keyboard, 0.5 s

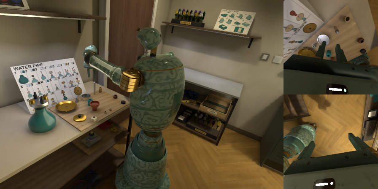R 327 542 1560, 0 100 0, 54 0 84, 110. L -356 517 1282, 0 100 0, 100 0 7, 32. Base. Camera 716, 6 44 89, 99 -13 0

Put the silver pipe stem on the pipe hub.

L> d15 f30 w31 q12
